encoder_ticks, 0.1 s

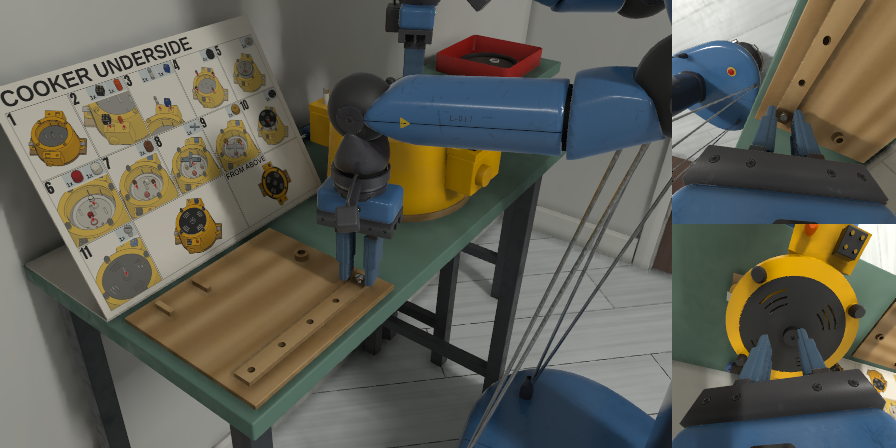R joints -24 2 108 0 -109 6, 410 -70 169, 1 0 -100, -30 95 0, 38. L joints 4 -11 95 0 -84 -89, 358 237 26, 0 0 -100, 100 9 0, 23. Torso joints 785. Base. Camera 88 840 520, 38 -75 -54, -89 -45 0
1776,2065,3282,2046,804,2119,38,2098,1922,3133,2048,1087,1030,23,785,0,0,2048

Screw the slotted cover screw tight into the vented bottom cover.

1829,2016,3358,2045,773,2146,38,2095,1920,3128,2046,1098,1032,0,785,0,0,2048
